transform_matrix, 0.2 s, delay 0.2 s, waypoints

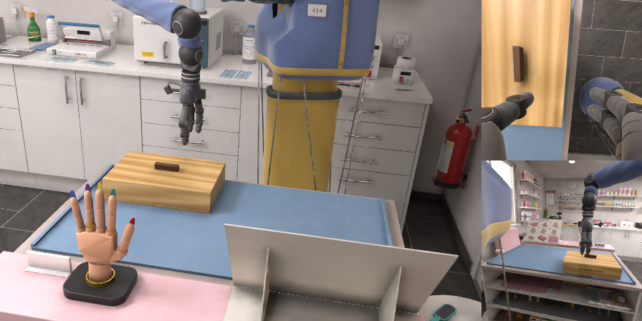R 404 -508 1023, 0 -1 -100, -97 26 -1, 89, tips 0 -57 177, 15 55 179, -15 55 178. Base. Camera 1942 -504 1629, -90 10 -42, 9 99 5
matrix: -0.259 -0.966 0.003 0.404 -0.966 0.259 -0.010 -0.508 0.009 -0.005 -1.000 1.023; gripper: 0.089; thumb: 0.000 -0.057 0.177; index: 0.015 0.055 0.179; middle: -0.015 0.055 0.178
base: 0.000 0.000 0.000

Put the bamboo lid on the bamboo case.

matrix: -0.259 -0.966 -0.005 0.393 -0.966 0.259 -0.005 -0.499 0.006 0.004 -1.000 1.024; middle: -0.015 0.056 0.178
